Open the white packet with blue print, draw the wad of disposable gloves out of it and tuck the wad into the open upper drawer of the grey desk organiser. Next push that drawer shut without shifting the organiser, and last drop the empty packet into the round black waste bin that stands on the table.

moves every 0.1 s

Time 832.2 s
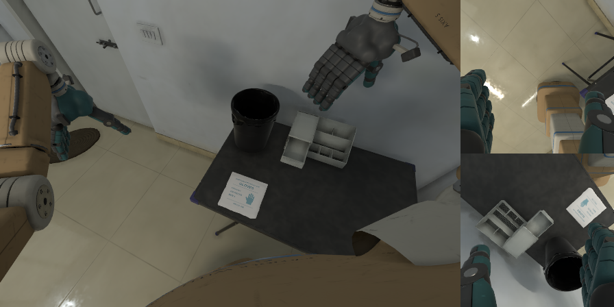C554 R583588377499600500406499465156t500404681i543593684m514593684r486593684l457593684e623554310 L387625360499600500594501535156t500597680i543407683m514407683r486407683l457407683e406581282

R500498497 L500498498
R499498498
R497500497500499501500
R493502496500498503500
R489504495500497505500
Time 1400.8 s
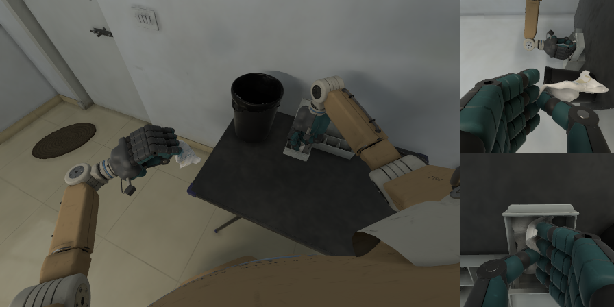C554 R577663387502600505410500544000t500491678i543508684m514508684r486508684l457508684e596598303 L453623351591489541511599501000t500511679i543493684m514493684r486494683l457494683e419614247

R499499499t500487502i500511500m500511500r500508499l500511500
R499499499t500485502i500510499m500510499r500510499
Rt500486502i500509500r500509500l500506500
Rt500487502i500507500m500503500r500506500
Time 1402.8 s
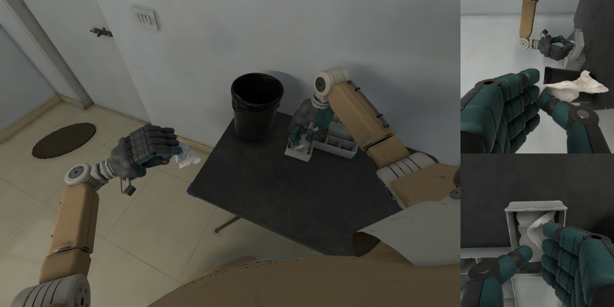C554 R577653387504600508410500543015t500478680i543519683m514519683r486519683l457519683e599596302 L453623351591489541511599501000t500511679i543493684m514493684r486494683l457494683e419614246

R498477496505500497500
R499475495506500497500
R499474496507500497500
R499478497506500497500
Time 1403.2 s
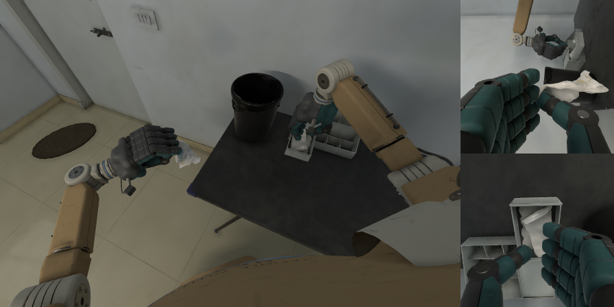C554 R577643386508598518410500543016t500477680i543519683m514519683r486519683l457519683e604595300 L453623351591489541511599502000t500511679i543493684m514493684r486494683l457494683e419614247

R499488498
hold
hold
hold
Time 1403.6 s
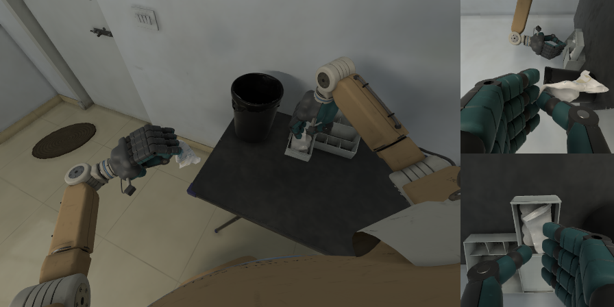C554 R576642386509598519410500543016t500477680i543519683m514519683r486519683l457519683e604595299 L453623351591489541511599501000t500511679i543493684m514493684r486494683l457494683e419614247

hold
R504501496505500498500t500501500i500499500m500499500r500499500l500499500
R507504494511500495500t500504500i500495500m500495500r500495500l500495500
R508506493513500494500
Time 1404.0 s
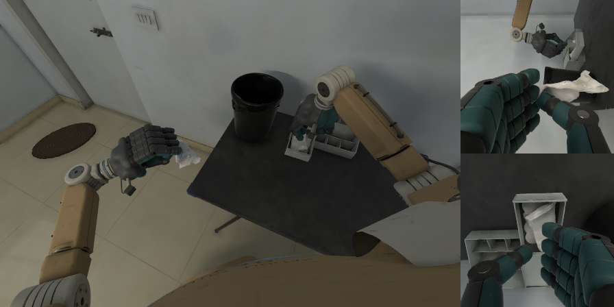C554 R579643385514595528410500543012t500479680i543517683m514517683r486517683l457517683e606596295 L453623351591489541511599501000t500511679i543493684m514493684r486494683l457494683e419614246

R508506494512500495500t500504500i500495500m500495500r500495500l500495500
R506506496510500496500t500504500i500495500m500495500r500495500l500495500
R504506497508500497500t500504500i500495500m500495500r500495500l500495500
R503505497505500497500t500504500i500495500m500495500r500495500l500495500
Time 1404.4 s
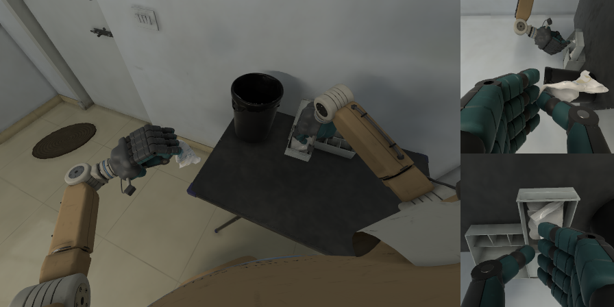C554 R581646384519590540410500543003t500482680i543512683m514512683r486512683l457512683e607601285 L453623351591489541511599501000t500511679i543493684m514493684r486494683l457494683e419614247

R501506497503500498500t500504500i500496500m500496500r500496500l500496500
R500506498t500504500
R500506499t500504500
R499505499t500504500
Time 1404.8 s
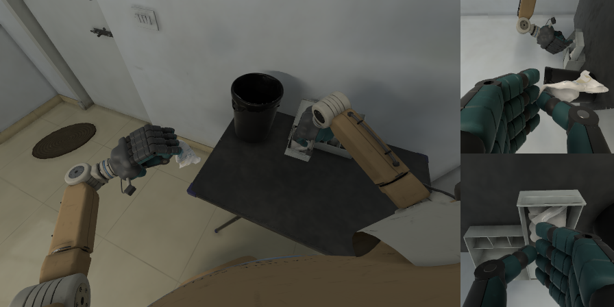C554 R582650384520588542410500543000t500487680i543508683m514508683r486508683l457508683e605603282 L453623351591489541511599501000t500511679i543493684m514493684r486494683l457494683e419614247

R499505499t500505498i500498499m500498499r500498499l500498499
R500505498t500513494i500493498m500493498r500493498l500493498
R500505498t500521489i500489496m500489496r500489496l500489496
R500505499t500522487i500489495m500489495r500489495l500489495
